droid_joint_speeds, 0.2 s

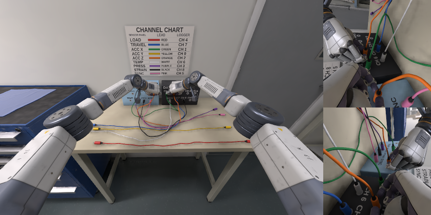R joints 90 16 -80 40 111 -48 -95, 820 -85 98, 70 3 -71, -4 100 0, 9, tips 18 30 106, 18 65 108, 7 43 74, -10 40 66, -22 39 60. L joints 87 15 -76 48 93 -44 -76, 817 52 97, 72 5 -69, -6 100 0, 3, tips 21 -33 106, 19 -58 107, 7 -45 63, -10 -43 56, -22 -42 51. Torso joints 558. Base. Head 0 34. Camera 135 -1 439, 83 0 -55, 0 -100 0

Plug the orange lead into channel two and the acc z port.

[0.00, 0.00, 0.00, -0.01, 0.00, 0.00, -0.01, 0.90, 0.000, 0.000, 0.000, 0.000, 0.000, 0.000, 0.000, 0.000, 0.000, 0.000, 0.000, 0.000, 0.000, 0.000, 0.000, 0.00, -0.03, 0.02, -0.06, 0.02, -0.01, -0.05, 1.00, 0.000, 0.000, 0.000, 0.000, 0.000, 0.000, 0.000, 0.000, 0.000, 0.000, 0.000, 0.000, 0.000, 0.000, 0.000, 0.000, 0.000, 0.000, 0.00, 0.00, 0.00]
